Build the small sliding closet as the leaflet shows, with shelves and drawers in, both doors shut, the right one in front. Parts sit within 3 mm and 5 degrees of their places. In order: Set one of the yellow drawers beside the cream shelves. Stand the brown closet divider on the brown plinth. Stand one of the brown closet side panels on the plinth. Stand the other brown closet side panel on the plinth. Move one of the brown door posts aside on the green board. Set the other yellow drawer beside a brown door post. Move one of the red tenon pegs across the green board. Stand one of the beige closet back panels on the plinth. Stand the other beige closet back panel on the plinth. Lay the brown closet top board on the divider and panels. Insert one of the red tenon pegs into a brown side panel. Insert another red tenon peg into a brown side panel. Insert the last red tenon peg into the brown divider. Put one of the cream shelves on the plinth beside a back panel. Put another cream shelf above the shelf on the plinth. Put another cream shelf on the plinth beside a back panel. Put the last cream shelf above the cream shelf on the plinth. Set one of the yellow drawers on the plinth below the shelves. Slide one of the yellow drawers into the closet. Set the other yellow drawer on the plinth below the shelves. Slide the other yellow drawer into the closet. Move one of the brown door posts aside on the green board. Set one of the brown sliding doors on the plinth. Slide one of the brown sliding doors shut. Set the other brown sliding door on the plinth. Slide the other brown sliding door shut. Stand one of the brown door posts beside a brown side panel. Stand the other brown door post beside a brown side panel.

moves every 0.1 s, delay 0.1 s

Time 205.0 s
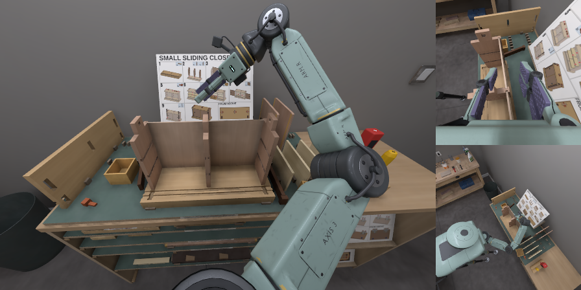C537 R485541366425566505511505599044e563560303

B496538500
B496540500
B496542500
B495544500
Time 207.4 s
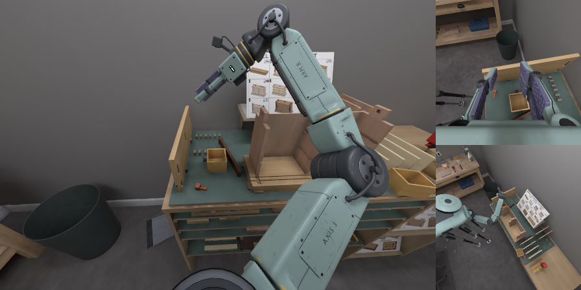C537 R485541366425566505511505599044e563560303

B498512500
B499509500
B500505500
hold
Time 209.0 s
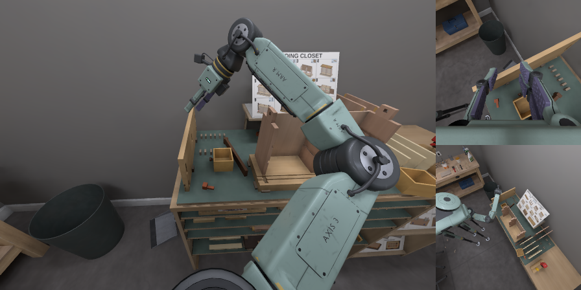C537 R472550377442579522548511587044e556549304

R475476528498518491500e455477526
R475477527497518492500e451481526
R477480525497518492500e448484524
R480488522497519492500e452490521
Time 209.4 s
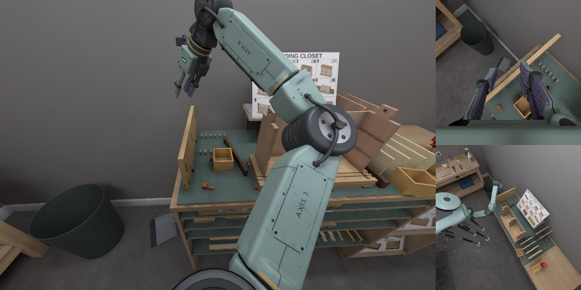C537 R462541388459586530569508572044e536540315

R485498517497519492500e460496517
R491511512496519494500e475500511
R496523507496518495500
R502536502495518495500
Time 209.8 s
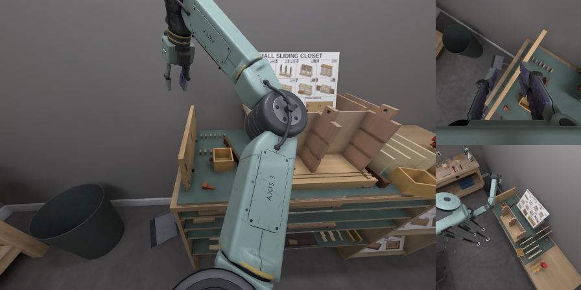C537 R458543393474591533585504553044e525540320

R506545497495518496500
R509550495495519497500
R510551494494518497500
R509550493494518497500
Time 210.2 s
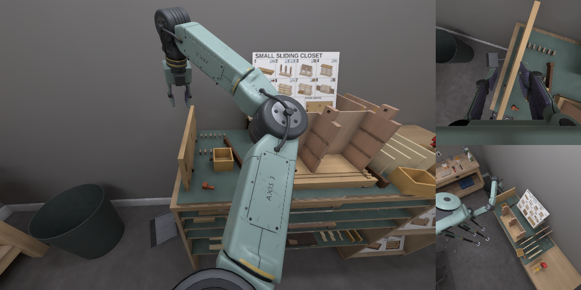C537 R460562392489594532596502528044e530545320

R508546494495516498500
R506534495496512498500
R504523497497508499500
R502510498498504499500
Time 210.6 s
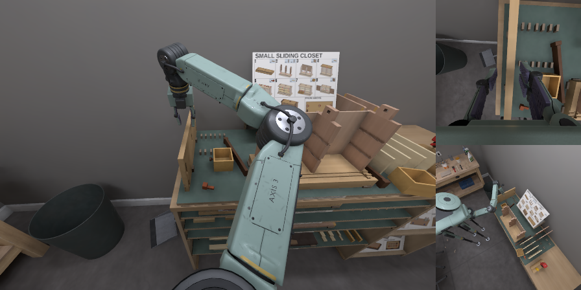C537 R463580389498596527600500507044e533549321

hold
hold
hold
hold
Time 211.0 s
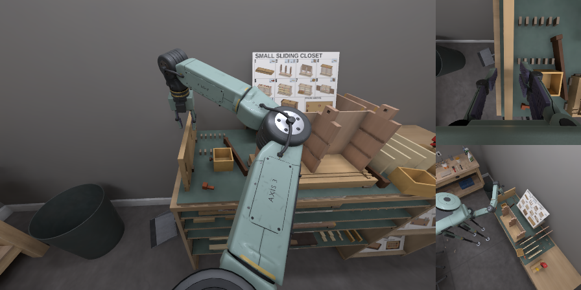C537 R464580389499597526600500505044e533549321

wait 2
R500505502
R500511503
R500520505
R500527507
R499530509500500501500e504518506
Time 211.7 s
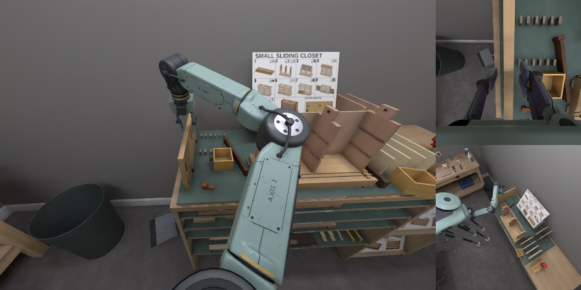C537 R464586391499597526600500505044e534552323

R499528508e503518506
R500523506
R500518504
R500511503
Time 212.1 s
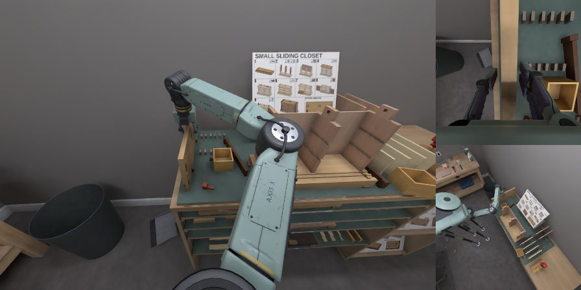C537 R463597394498597525600500505044e534558324

R500506502
R500503501
hold
hold
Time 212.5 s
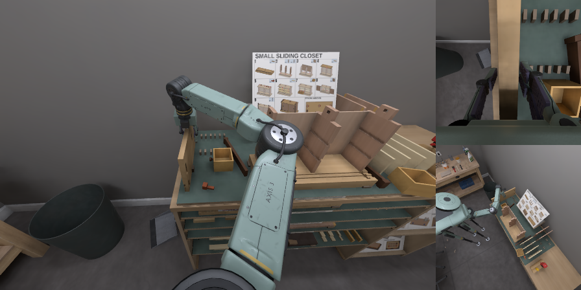C537 R463600395498597526600500505044e534559325

R500500500500500500460
R500500500500500500460
R500500500500500500460
R500500500500500500460
